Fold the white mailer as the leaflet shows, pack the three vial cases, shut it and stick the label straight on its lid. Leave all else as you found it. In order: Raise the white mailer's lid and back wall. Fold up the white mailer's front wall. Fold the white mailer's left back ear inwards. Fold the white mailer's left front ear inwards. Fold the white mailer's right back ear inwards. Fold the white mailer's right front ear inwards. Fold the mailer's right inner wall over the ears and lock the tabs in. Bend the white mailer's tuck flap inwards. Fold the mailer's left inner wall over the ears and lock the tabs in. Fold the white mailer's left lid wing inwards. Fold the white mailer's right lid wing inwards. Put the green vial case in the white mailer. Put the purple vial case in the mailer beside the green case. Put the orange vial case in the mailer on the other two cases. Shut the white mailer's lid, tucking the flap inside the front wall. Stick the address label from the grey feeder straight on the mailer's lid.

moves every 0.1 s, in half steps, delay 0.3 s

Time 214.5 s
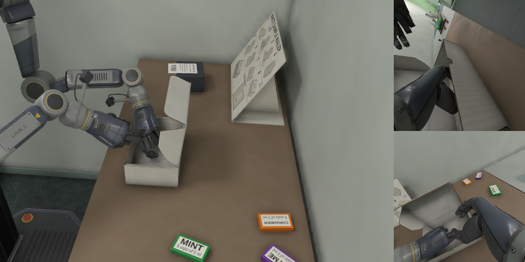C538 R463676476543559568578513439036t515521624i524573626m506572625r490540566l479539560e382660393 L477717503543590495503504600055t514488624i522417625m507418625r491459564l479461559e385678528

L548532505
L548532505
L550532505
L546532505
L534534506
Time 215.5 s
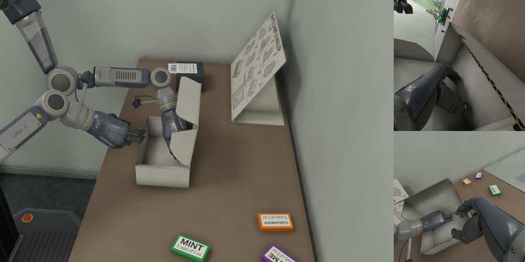C538 R464676476543559568578513439036t515521624i524573626m506572625r490540566l479539560e382660393 L497717502543590495502504600057t513488624i521414625m507418625r491459564l479461559e404669524

hold
R498512466486498507500t500497501i500503500m500503500 L490524505t503501500i502503500
R492524430473498516500t500489501i500511500m500511500 L484514505t503502500m500499500r500500501
R489526415469496518500t500481500i500519499m500519500e497438444 L472496504t503503500i502502500m500498500
R487524417469496516500t500475500i500524500m500524500e497434448 L458476503t503503500i503501501m500497500
R485524417469496516500t500477499i500522499m500524500e493438456 L440456504t501503500r500500501l500500501
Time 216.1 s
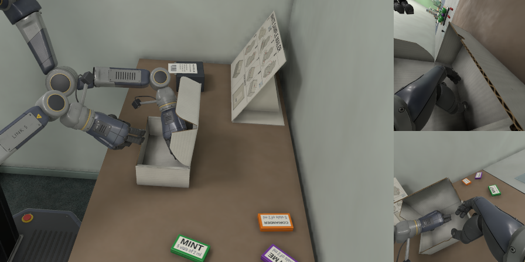C538 R463678471540566564578511439039t515520624i524574626m506574625r490540566l479539560e381655388 L496717503543590496502504600057t512488624i520413625m506418625r491459564l479461559e403670524

R485526419469496518500t500485498e496442464 L426446506
R487528419469496518500i500506498e498444470 L422444507i501500500
R489528419469496516500e498446474 L428440508
R489528419469498516500e501450478 L441438522498496502500
R489528421469498518500t500499500e503454482 L452440537494490504500
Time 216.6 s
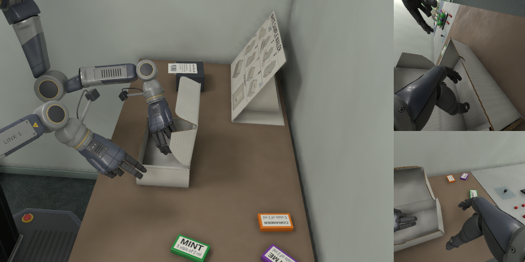C538 R459687444524588540579506440096t515489623i524604625m506606626r490540566l479539560e379639376 L480706504543590498502501600062t515492624i523415626m506415625r491459566l479461560e389676526

R489528421469496518500e505458488 L460456561492482508500
R489528421469496518500e505460488 L465474580491476511500
R489528421469496516500e508466492 L467482590489474513500
R490526426473496516500e510472495 L467482590489474511500
R493516454483498509500e508482498 L469484588491472511500
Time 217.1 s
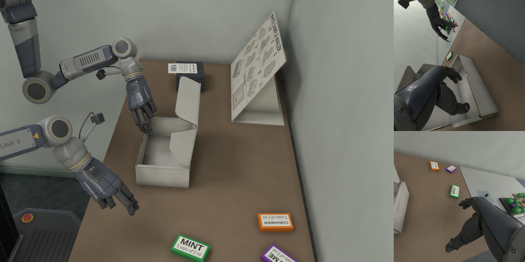C538 R457695422509598516581502441096t515488623i524606624m506606626r490540566l479539560e379626372 L468694514539592498492505600062t515492624i524415625m506415625r491459566l479461560e381679531

Re504496500 L467484588491472511500
L467484588489474511500
L467484590489474511500
R498498502 L467484590491474513500
L469484586491474513500
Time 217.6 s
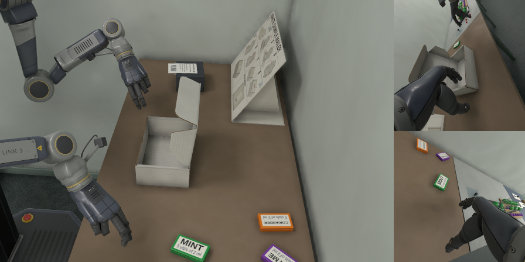C538 R455700409500600500582500442096t515488623i524606624m506606626r490540566l479539560e380622371 L459689538530595498466513593062t515492624i524415625m506415625r491459566l479461560e380680535

L474486574492476508500
L476488564494480506500e518498527
L478488559494484506500e497506550
L477490557494484508500e486508561
L479492555492484506500e482506559
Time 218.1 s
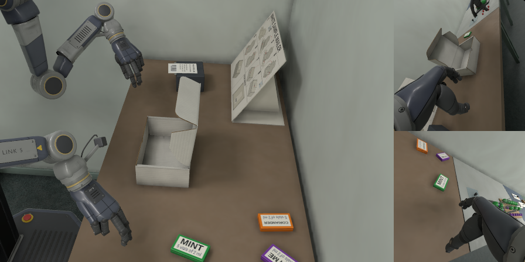C538 R455700409500600500582500442096t515488623i524606624m506606626r490540566l479539560e380622371 L450684562522597495442517580062t515492624i524415625m506415625r491459566l479461560e388679538

L479492555492484506500e481504555
L479490557494482506500e483500553
L478488559494482506500e483498553
L478488559492482506500e481496553
L483494545494486504500e486496539
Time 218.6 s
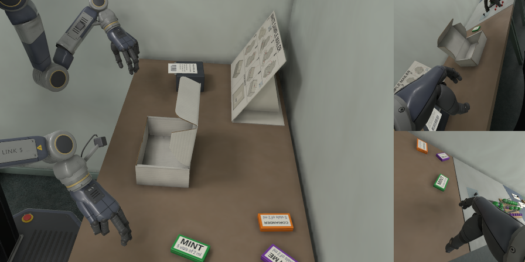C538 R455700409501600500582500442096t515488623i524606624m506606626r490540566l479539560e380622371 L444682577516598491430518569062t515492624i524415625m506415625r491459566l479461560e384680553

L491498521
R498500500
hold
hold
hold
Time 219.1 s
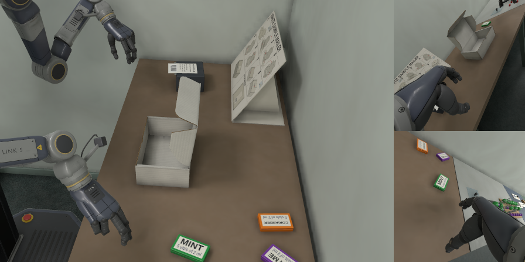C538 R455700409501600500582500442096t515488623i524606624m506606626r490540566l479539560e380622371 L441680586514598489423518561062t515492624i524415625m506415625r491459566l479461560e381680561

L496498502
R494496502 L494498500
L494498500
hold
hold
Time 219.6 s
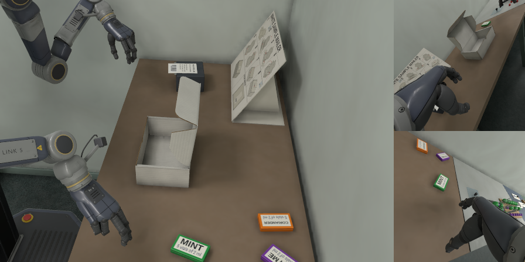C538 R455700409501600500582500442096t515488623i524606624m506606626r490540566l479539560e380622371 L441680585514598489423518561062t515492624i524415625m506415625r491459566l479461560e381680561

hold
Ri499500500
Rr500499505l500500502
Ri498500500m499500500r499505532l501497517
Ri498500500m498500500r496534553l498515542
Ri498500500r497557548l494548545
Rr499556524l492563525
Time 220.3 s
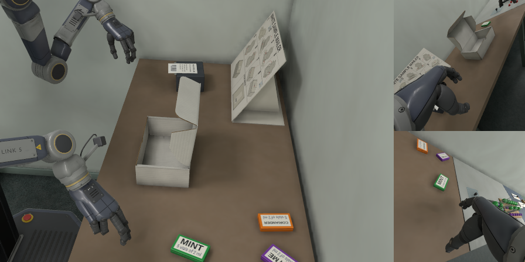C538 R454699409501600500582500442096t515488623i523606624m506606626r489538575l479537564e380622371 L440680585514598489423518561062t515492624i524415625m506415625r491459566l479461560e381680561

Rr499536504l494550501
Rr500517498l499524494
Rr500508498l500509496
Rr500504499 B504497504
Rl500502499 B514490512
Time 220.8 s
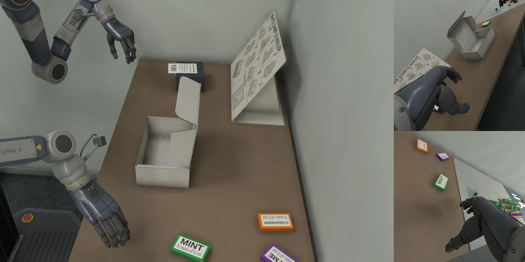C538 R454699409501600500582500442096t515488623i521606624m504606626r487603623l472601604e380622371 L440680585514598489423518561062t515492624i524415625m506415625r491459566l479461560e381680561

Rl500501500 B527481523
B537474532
B544470538
B547468540
B546468539
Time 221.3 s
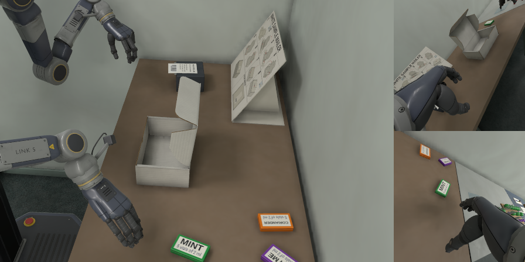C538 R469699409501600500585499448096t515488623i521606624m504606626r487607622l472604602e398622365 L443680584515598490419518556062t515492624i524415625m506415625r491459566l479461560e386680555

B541472536
L492498504500500500500 B533478529
B522485519
B509493508
hold
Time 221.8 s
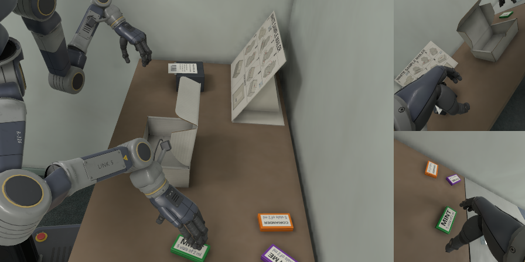C538 R506700410500600500592500461096t515488623i521606624m504606626r487607622l472603603e438622357 L456680579515599493412517544062t515492624i524415625m506415625r491459566l479461560e401680544

hold
hold
hold
hold
hold
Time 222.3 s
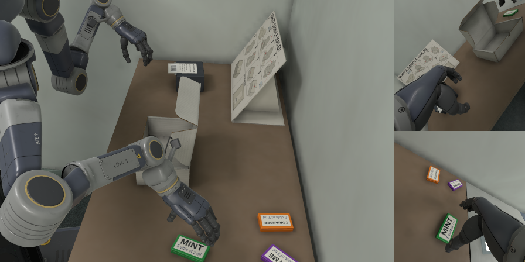C538 R506699411501600500592499461096t515488623i521606624m504606626r487607622l472603603e442622357 L454680580516598492412518543062t515492624i524415625m506415625r491459566l479461560e402680543

hold
hold
hold
R496534500
R496568498
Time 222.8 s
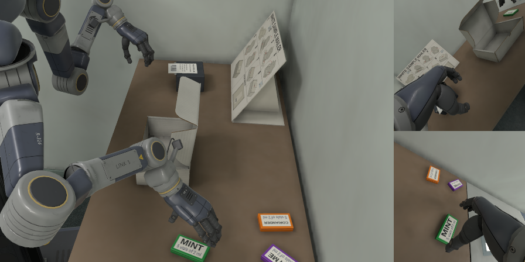C538 R507699410500600500592500461096t515488623i521606624m504606626r487607622l472603603e443622357 L455680580516598493412517543062t515492624i524415625m506415625r491459566l479461560e402680543

R494570498e503538514
R494554498500502500500e505528512
R496540500
R496530500500500500500
R498516500
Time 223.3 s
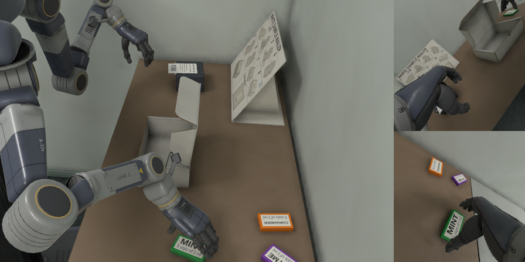C538 R506714410500600500592500461096t515488623i521606624m504606626r487607622l472603603e443630359 L455680580516598493412517543062t515492624i524415625m506415625r491459566l479461560e402680543

hold
R500500500
hold
R498498500t500504501i500492501m500496499r500496500l500497502
Rt500512502i500485502m500488500r500488500l500490505
Rt500512501i500491501r500488500
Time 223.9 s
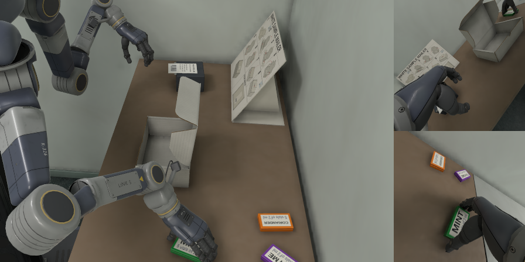C538 R506718410500600500592500461096t515488623i521606624m504606626r487607622l472603603e442633360 L455680580516598493412517543062t515492624i524415625m506415625r491459566l479461560e403680543

Rt500506500i500494500m500489500r500489500l500496502
Rt500504501i500497501m500502500r501500500l500499501
Rt500511503i500494501m500502500r500499500
Rt499517503i500492501m500501500r500499500
Rm500498500r500499500
